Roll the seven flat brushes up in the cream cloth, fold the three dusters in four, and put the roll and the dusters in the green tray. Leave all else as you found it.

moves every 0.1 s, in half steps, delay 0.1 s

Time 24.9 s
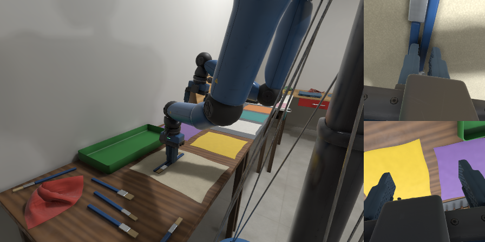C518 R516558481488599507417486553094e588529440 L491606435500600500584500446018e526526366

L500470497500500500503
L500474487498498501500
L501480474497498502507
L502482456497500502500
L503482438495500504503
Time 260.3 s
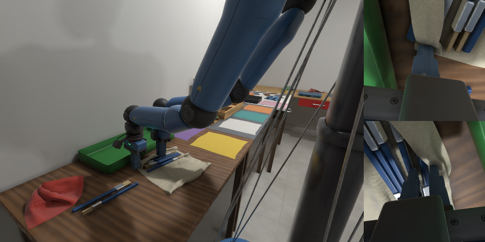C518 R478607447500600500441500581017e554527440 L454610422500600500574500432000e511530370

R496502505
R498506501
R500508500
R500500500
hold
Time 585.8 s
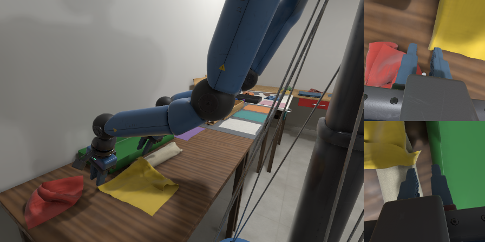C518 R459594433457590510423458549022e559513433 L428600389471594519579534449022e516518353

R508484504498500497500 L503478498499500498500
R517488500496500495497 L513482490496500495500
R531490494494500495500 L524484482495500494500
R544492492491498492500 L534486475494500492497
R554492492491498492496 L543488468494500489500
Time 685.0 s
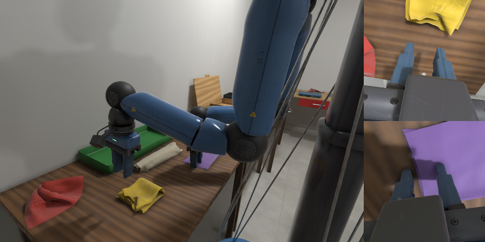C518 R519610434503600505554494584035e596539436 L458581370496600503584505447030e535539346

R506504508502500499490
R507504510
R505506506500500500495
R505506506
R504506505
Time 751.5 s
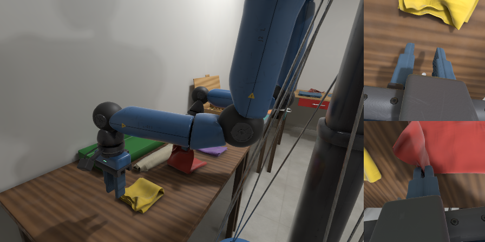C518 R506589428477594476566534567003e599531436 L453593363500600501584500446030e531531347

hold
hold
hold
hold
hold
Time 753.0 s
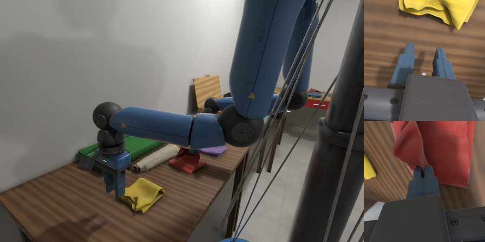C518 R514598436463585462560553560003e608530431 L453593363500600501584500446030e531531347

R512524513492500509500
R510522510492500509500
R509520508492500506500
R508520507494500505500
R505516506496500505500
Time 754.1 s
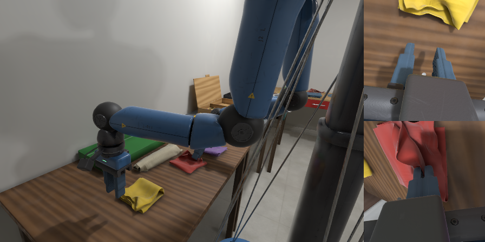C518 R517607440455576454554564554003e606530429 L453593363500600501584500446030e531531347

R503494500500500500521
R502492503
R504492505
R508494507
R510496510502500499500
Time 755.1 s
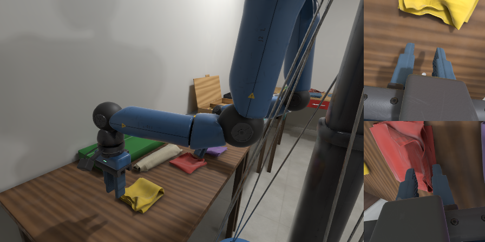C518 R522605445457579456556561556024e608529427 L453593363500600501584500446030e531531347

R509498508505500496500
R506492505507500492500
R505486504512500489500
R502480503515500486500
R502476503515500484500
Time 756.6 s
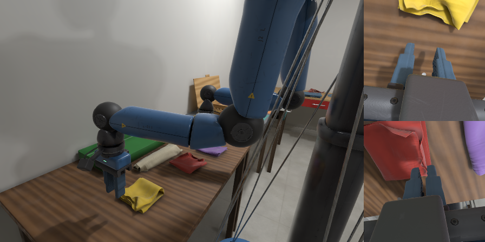C518 R522591445491599491570513570010e606530434 L453593363500600501584500446030e531531347

R499496498507500492500
hold
hold
R499500498500492500503
R496502498502484499500
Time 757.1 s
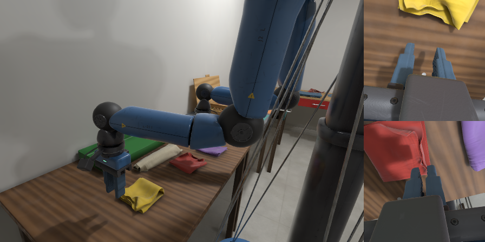C518 R521589444497600496570505571010e603530435 L453593363500600501584500446030e531531347

R492504496502478499500
R490504493502474499497
R486506491503472498500
R484508492503472498500
R481510492504470499500
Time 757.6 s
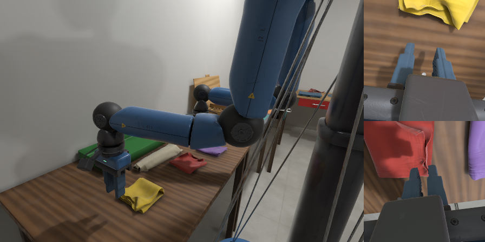C518 R519591443499600498554503584011e599531436 L453593363500600501584500446030e531531347

R481510492504470499495
R484512492503468498500
R484512495503468498500
R485512496504470499500
R486512498504470499500
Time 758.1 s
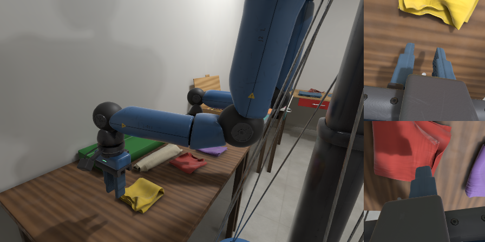C518 R514594441501600501527499596000e593531436 L453593363500600501584500446030e531531347

R487514500503468500500
R490518500503466500500
R491520502503466500500
R490522503503466500500
R490524503503466500500
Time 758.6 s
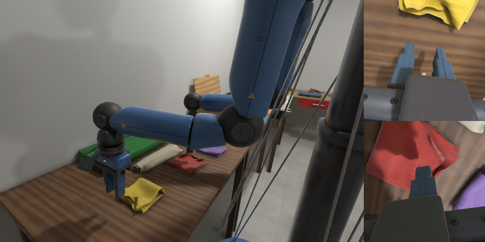C518 R511599441500600505492495600000e590531436 L453593363500600501584500446030e531531347

R491524504503466500500
R494524502501470502500
R496522501500476500500
R498518501
R500516500500496500500
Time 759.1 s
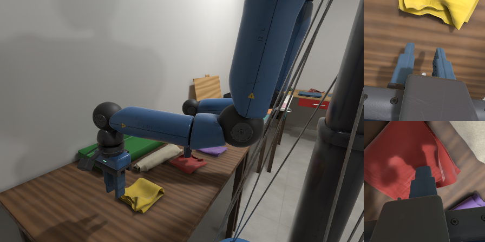C518 R509605441498600506467494594000e588530436 L453593363500600501584500446030e531531347

R500514500
R500510500
hold
hold
hold
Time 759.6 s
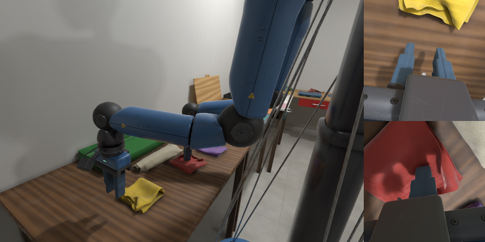C518 R509609441498600506465494593000e587530436 L453593363500600501584500446030e531531347

R500502500
R500506500
R500508500
R500506500
R500504500500500500510
R500506503500500500509
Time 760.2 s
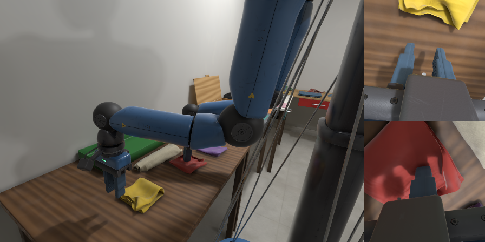C518 R509610441498600506465494594000e587530436 L453593363500600501584500446030e531531347

R498504504497500500515
R498504507
R497506510496502498513
R498506511
R498504511497500500509
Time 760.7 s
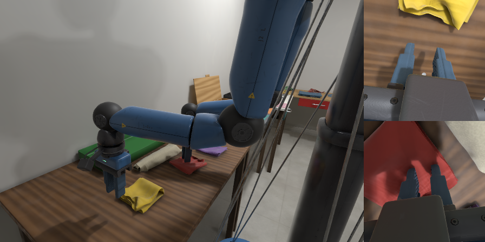C518 R507610443499600503466496594022e585530437 L453593363500600501584500446030e531531347

R497504512497500500500
R497504512496500498508
R497504512
R497504510499500498508
R499504506497500500500
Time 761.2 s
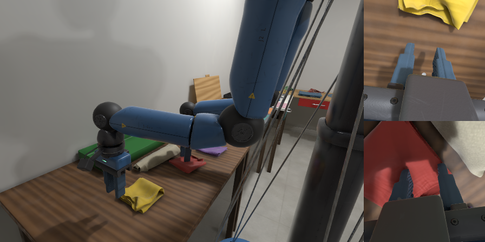C518 R506610446499600501465499594038e584530437 L453593363500600501584500446030e531531347

R501502504497500500500
R502500503
R501500502
hold
hold
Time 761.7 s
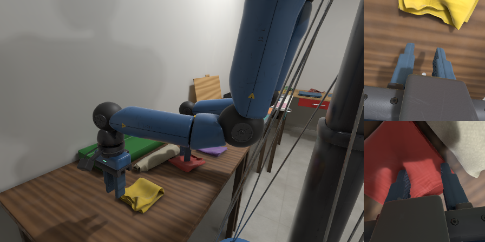C518 R506609447500600499465500594046e583530438 L453593363500600501584500446030e531531347

R500494500
R500486500500498500500
R503478500
R503472500502498499500
R500468500502496499500
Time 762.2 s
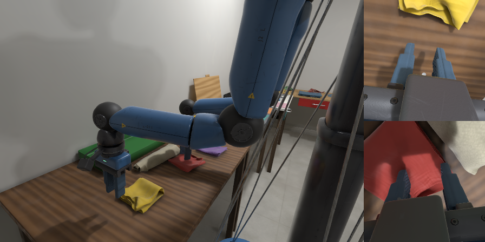C518 R507606447500600500464500593046e584530437 L453593363500600501584500446030e531531347

R498466501500494500505 L501498502500500500506
R498466504500490500500 L502496509500500503500
R496464508503486500510 L502492519501500504512
R494462515504484502500 L502484536502500503500
R491460522505482504506 L502476553502500503518
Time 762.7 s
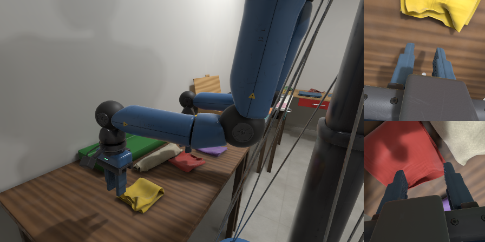C518 R506597448500600501457499590056e585530437 L454592366499600501584501446030e532531347

R488456527505480504500 L503472565504500505500
R484454529505478504505 L503468575504500505523
R484454532505476504500 L505462584504500505500
R483454535506476505505 L504460589505500506512
R481454534506476505500 L505462591505500506500
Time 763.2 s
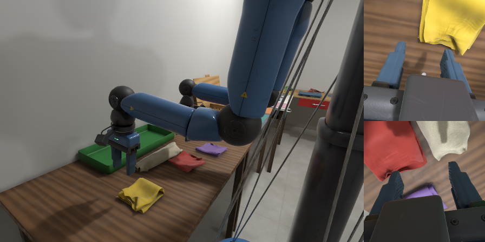C518 R503585455495600505440493580067e584530438 L455584384494600503584507446053e530531348

R482456533505478504505 L505462591504502505506
R484462532505478504500 L505462586504502505500
R486464531505478504505 L504464579504500505506
R486470525504480505500 L503470568504500505500
R488474521504482505506 L503474555504500505506
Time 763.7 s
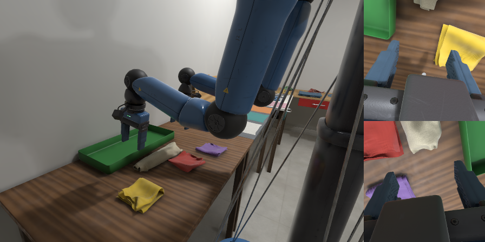C518 R498574464490599508425487564082e580530440 L456574408489599506583513446070e524529355

R492482516504484502500 L503482540504500505500
R494488509504488502500 L502488526
R498494504503492500500 L501494512503500500500
L500498503
hold
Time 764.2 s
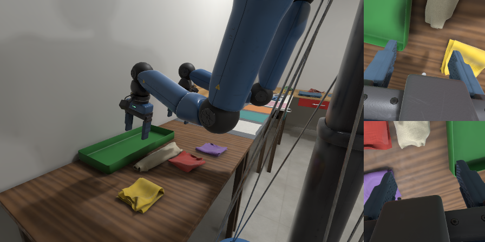C518 R496569468486599510417483553088e579529441 L457569418486599509583517447076e522529359

hold
R500500500
R500508500e502508499 L500508500e502508499
R500520500e502522499 L500520500e502522499
R500534500e502536499 L502534499e502536499
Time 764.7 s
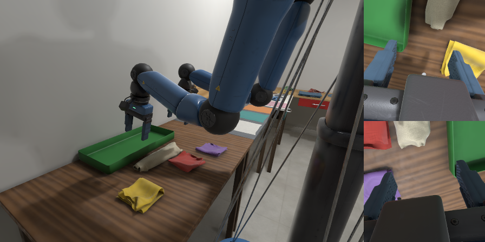C518 R496571468486599510417483553088e579530441 L457571418486599509583517447076e522529359

R500544500e503542500 L500544500e502542499
R500554500e504542499 L500554500e502542499
R500548500e504540499 L500548500e502540499
R500540500e502540499 L500540500e502540499
R500536500e500540500 L500536500e500540500
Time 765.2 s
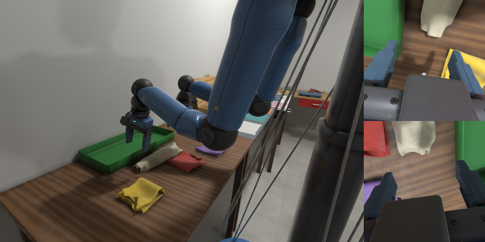C518 R496584468486599510417483553088e579540441 L457584418486599509583517447076e522540359

R500536500e500540500 L500536500e500540500
R500538500e502540499 L500538500e500540500
R500540500e502540499 L500538500e500540500
R500538500e502540499 L500538500e500540500
R500536500e500540500 L500536500e500540500
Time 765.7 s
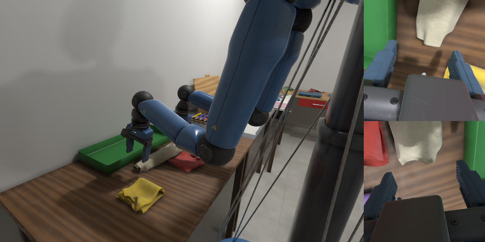C518 R496595468486599510417483553088e579551441 L457594418486599509583517447076e522551359

R500530500e500540500 L500530500e500540500
R500518500e500530500 L500518500e498530501
hold
hold
hold
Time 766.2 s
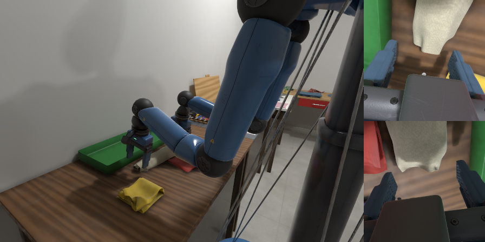C518 R496600468486599510417483553088e579560441 L457600418486599509583517447076e522559359

hold
R500504500499500498500 L502504499499500498497
R499510498496500498500 L503510500498500497496
R499514498495500496500 L503516500496500495500
R499518498495500494500 L502518499495500494500
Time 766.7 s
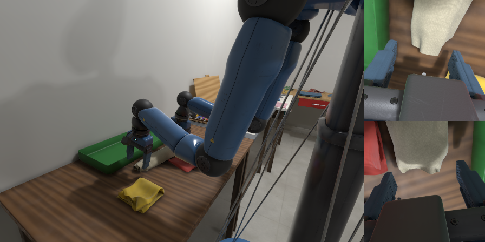C518 R496602468488599508417486554088e578559441 L457602418488599507583514447076e521559360

R499520498495500494500 L502520499495500494500
R499520498495500494500 L502518499495500494500
R500516500495500494500 L502518499497500492500
R500516500496500495500 L502516499498500494500
R500516500498500494500 L500516500496500495500
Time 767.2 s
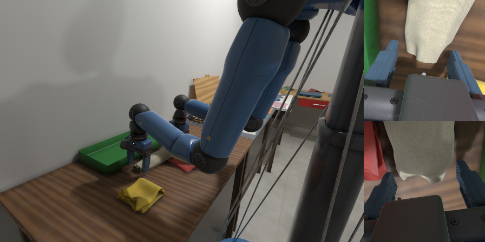C518 R495607468494600503416493554088e575559442 L457607418494600504584507446072e519558362

R500514500498500494500 L500514500496500495500
R500510500496500495500 L500510500496500495500
R500508500498500497500 L500508500496500495500
R500504500499500498500
hold
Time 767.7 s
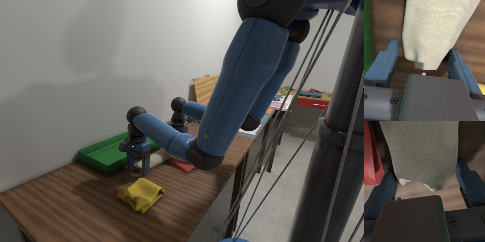C518 R495610468498600501416498554088e573558443 L457610418498600501584502446072e517557363

hold
R502500499500500500497 L502500499500500500497
hold
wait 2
R500498500500500500497
L500498500500500500497
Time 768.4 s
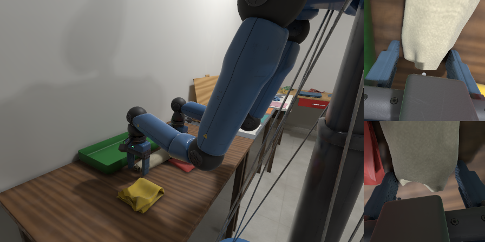C518 R495610468498600501416498554082e572558443 L457610418498600501584502446069e517557363

R500500500500500500497
L500500500500500500497
R500500500500500500497 L500500500
L500500500500500500497
R500500500500500500497
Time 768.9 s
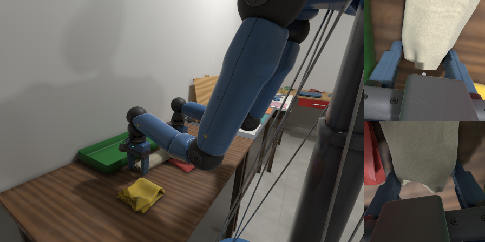C518 R495610468498600501416498554076e572558443 L457610418498600500584502446060e517557363

hold
hold
hold
R500498500500500500497 L500498500500500500497
hold
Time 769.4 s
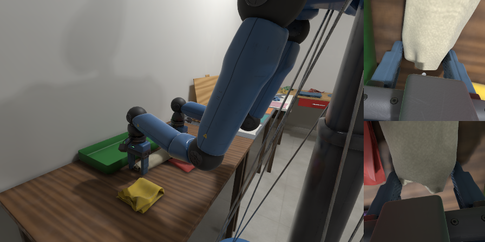C518 R495610468498600501416498554070e572558443 L457610418498600500584502446057e517557363

R500500500500500500497 L500500500501500502497
hold
R502500499500500500497 L502500499500500500497
hold
R500498500500500500497 L500498500500500500497
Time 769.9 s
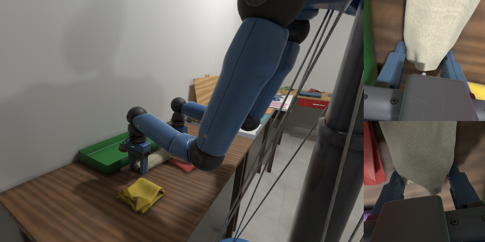C518 R495610468498600501416498554064e572558443 L457610418498600501584502446051e517557363

hold
R501500502500500500497 L500500500500500500497
hold
hold
hold
R500500500500500500497 L500500500500500500497
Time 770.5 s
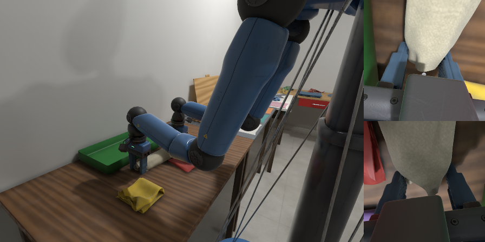C518 R495610468498600501416498554058e572558443 L457610418498600501584502446046e517557363

hold
R500498500500500500497 L500498500500500500497
hold
R500500500500500500497 L502500499500500500497
hold
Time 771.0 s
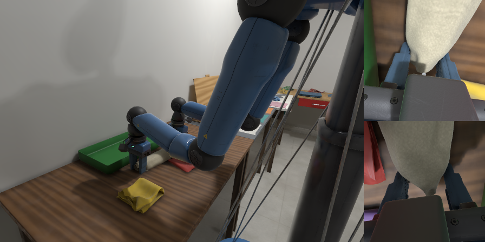C518 R495610468498600501416498554052e572558443 L457609418498600501584502446040e517557363

R502500499500500500497 L500500500500500500497
hold
R500498500500500500497
hold
R500500500
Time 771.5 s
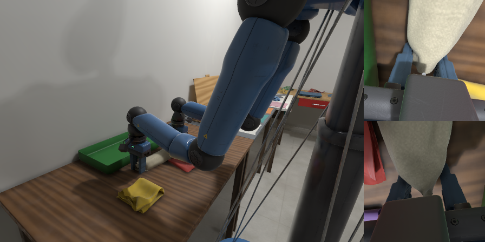C518 R495610468498600501416498554044e572558443 L457610418498600501584502446034e517557363

hold
R502500499500500500497 L500500500500500500497
hold
R500500500500500500497
hold
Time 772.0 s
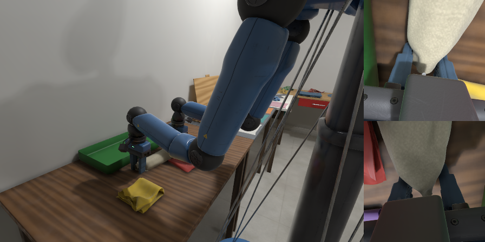C518 R495610468498600501416498554038e573558443 L457610418498600501584502446031e517557363

R500500500500500500497 L502498499500500500497
hold
R500498500500500500497 L500500500500500500497
hold
R500500500500500500497 L500500500500500500497
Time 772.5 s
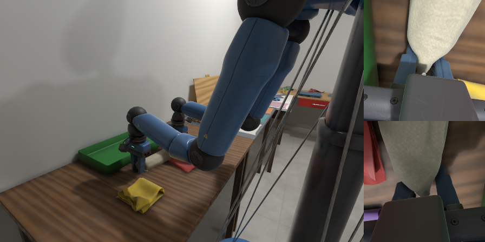C518 R495609468498600501416498554032e572558443 L457610418498600501584502446025e517557363

hold
R500500500500500500497 L500500500500500500497
hold
R502500499500500500497 L500498500500500500497
hold
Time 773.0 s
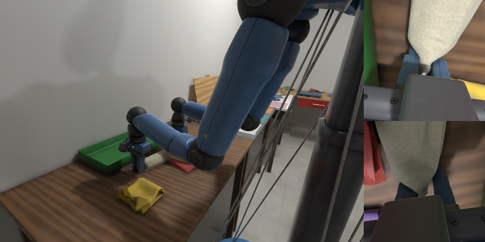C518 R495610468498600501416498554023e572558443 L457610418498600501584502446016e517557363

R500500500500500500497 L502500499500500500497
hold
R500500500500500500497 L500500500500500500497
hold
R500500500500500500497
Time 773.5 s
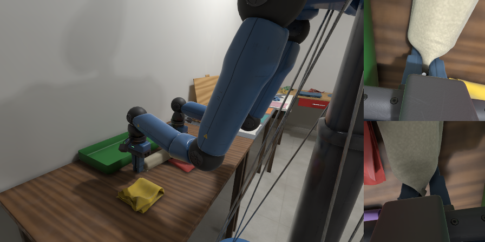C518 R495610468498600501416498554018e572558443 L457610418498600501584502446012e517557363

hold
R502500499500500500497
hold
hold
R500500500500500500497 L500500500500500500497
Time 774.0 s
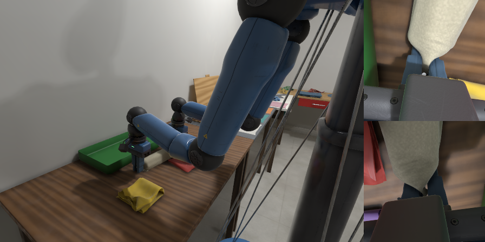C518 R495610468498600501416498554014e573558443 L457610418498600501584502446012e517557363

hold
R500500500500500500497
hold
R501500502502500499497 L500498500500500500497
hold
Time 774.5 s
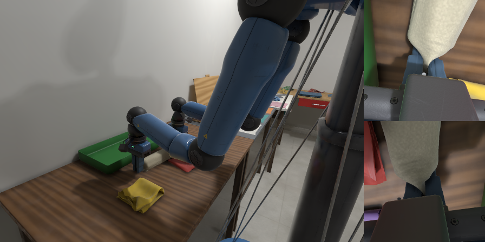C518 R495609468498600501416497554007e573558443 L457609418498600501584502446010e517557363

L500500500
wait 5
R500498500 L500498500
R500496500 L502494499
R498490501501500502500 L502490499501500502500
R498486501 L502486499502500503500
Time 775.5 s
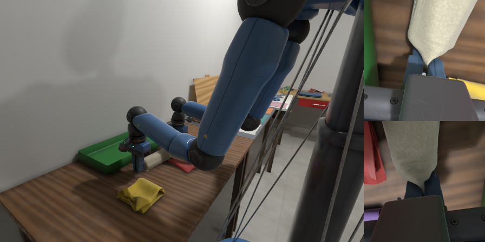C518 R495609468498600501416497554007e573558443 L458609418498600501584502446010e517557363

R498482501501500502500 L503482500
R496480501502500503500 L503480500501500502500
R496480501 L503480500501500502500
R498480501501500502500 L503480500502500503500
R498482501 L503482500
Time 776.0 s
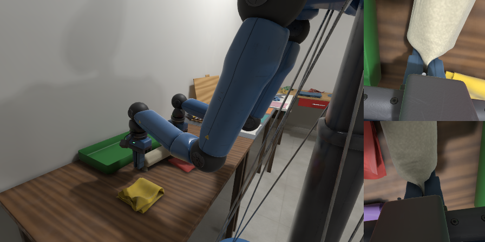C518 R494604468496600503416495554007e572558443 L458604418496600503584505446010e519558362

R497484500500498503500 L503484500501500502500
R497488500 L502488499501500502500
R500492500501500502500 L502492499
hold
hold
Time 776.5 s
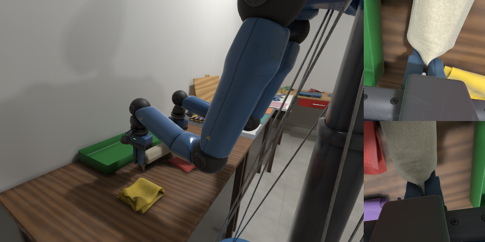C518 R494601468494600503416493554007e572558443 L459601418494600504584507446010e519558362

hold
R497494500501500502500 L501494502502500503500
R497488500502500503500 L500486503504500505500
R498480501502500506500 L498478501504500505500
R497474502503500508500 L497472502504500505500
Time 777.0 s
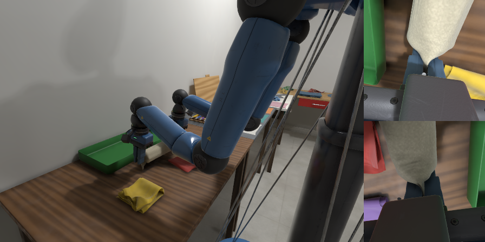C518 R494598469491600505416490554007e573558443 L458598418491599505584510446010e520558361

R495468504505500506500 L498470504505500506500
R494468505505500506500 L496470505503500508500
R494472505503500508500 L495472504503500508500
R494476505504500505500 L494474505504500505500
R490480507504500505500 L492480506504500505500
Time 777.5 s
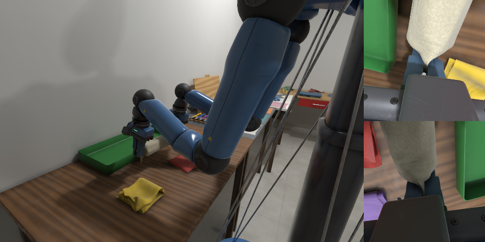C518 R492591470486599509417483554007e573558443 L457591419486599508583517447010e520558361

R486484511504498505500 L489484508504500505500
R482488513504498505500 L485488514504500505500
R479488516502500503500 L479488518
R474488519501500504500 L476490521502500503500
R473490520502500506500 L473490520504500505500
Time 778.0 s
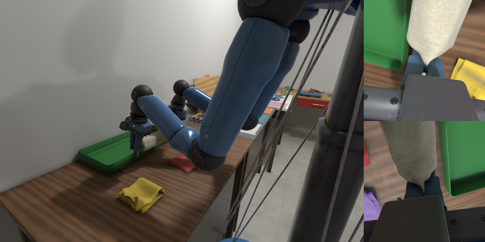C518 R488587473482598511418479553007e570557444 L453587422482598511582521447010e518558363

R473494520 L473494520
R474494519502500503500 L476494521502500503500
R476498518 L476498521
R476500518 L474498519
R474500519 L474500519
